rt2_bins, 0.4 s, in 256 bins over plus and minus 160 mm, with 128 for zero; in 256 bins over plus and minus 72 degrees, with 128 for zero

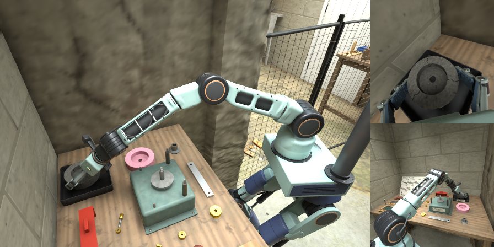R 854 27 860, 64 -25 -73, -37 -93 -1, 123. Base. Camera 474 648 1527, -3 -82 -58, -100 4 0

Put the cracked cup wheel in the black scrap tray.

0 128 128 111 128 128 128 48 128 128 128
